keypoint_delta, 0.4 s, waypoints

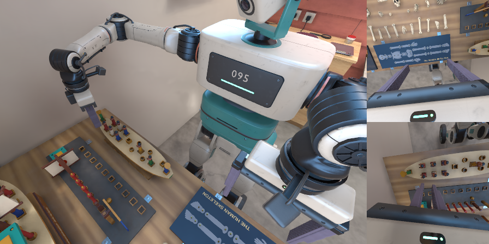R -334 503 476, -2 100 3, 58 3 -82, 26. L 163 377 112, 0 100 0, -78 0 63, 128. Base. Camera 644, 2 72 69, 100 -3 0

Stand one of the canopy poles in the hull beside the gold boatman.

R478499397535501504475499488 L500501499500499501500499501 B500500500
